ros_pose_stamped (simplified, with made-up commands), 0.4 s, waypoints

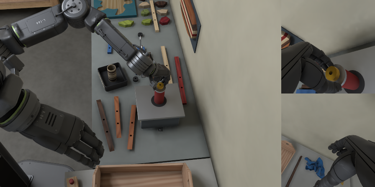R 522 -224 669, 0 0 -100, 100 0 0, 81, tips 13 -10 103, 18 89 104, 3 90 105, -11 90 102, -24 88 86. L 651 302 219, 0 0 -100, -74 -68 0, 33, tips 12 -8 105, 18 -54 106, 3 -55 105, -11 -54 103, -24 -56 92. Base. Camera 678 -447 1147, -9 60 -80, 99 15 0
right_pose: {position: {x: 0.5221, y: -0.2241, z: 0.6691}, orientation: {x: -0.707, y: -0.707, z: 0.000, w: 0.001}}
right_gripper: {position: 0.0806}
right_thumb: {thumb_x: 0.0125, thumb_y: -0.0103, thumb_z: 0.1033}
right_index: {index_x: 0.0177, index_y: 0.0890, index_z: 0.1043}
right_middle: {middle_x: 0.0033, middle_y: 0.0896, middle_z: 0.1053}
right_ring: {ring_x: -0.0105, ring_y: 0.0899, ring_z: 0.1022}
right_little: {little_x: -0.0237, little_y: 0.0878, little_z: 0.0858}
left_pose: {position: {x: 0.6514, y: 0.3022, z: 0.2187}, orientation: {x: -0.916, y: 0.401, z: 0.001, w: 0.001}}
left_gripper: {position: 0.0334}
left_thumb: {thumb_x: 0.0122, thumb_y: -0.0082, thumb_z: 0.1049}
left_index: {index_x: 0.0175, index_y: -0.0538, index_z: 0.1057}
left_middle: {middle_x: 0.0032, middle_y: -0.0545, middle_z: 0.1052}
left_ring: {ring_x: -0.0110, ring_y: -0.0541, ring_z: 0.1027}
left_little: {little_x: -0.0236, little_y: -0.0560, little_z: 0.0917}
base: {forward: 0.0000, left: 0.0000, turn_left: 0.000}

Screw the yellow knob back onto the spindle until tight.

right_pose: {position: {x: 0.5224, y: -0.2241, z: 0.6689}, orientation: {x: -0.707, y: -0.707, z: 0.000, w: 0.001}}
left_pose: {position: {x: 0.6484, y: 0.2986, z: 0.2179}, orientation: {x: -0.916, y: 0.402, z: 0.002, w: 0.000}}
left_gripper: {position: 0.0041}
left_thumb: {thumb_x: 0.0158, thumb_y: -0.0504, thumb_z: 0.0911}
left_index: {index_x: 0.0167, index_y: -0.0361, index_z: 0.0973}
left_middle: {middle_x: 0.0042, middle_y: -0.0481, middle_z: 0.1013}
left_ring: {ring_x: -0.0110, ring_y: -0.0515, ring_z: 0.1025}
left_little: {little_x: -0.0226, little_y: -0.0541, little_z: 0.0917}
base: {forward: 0.0002, left: 0.0001, turn_left: 0.000}
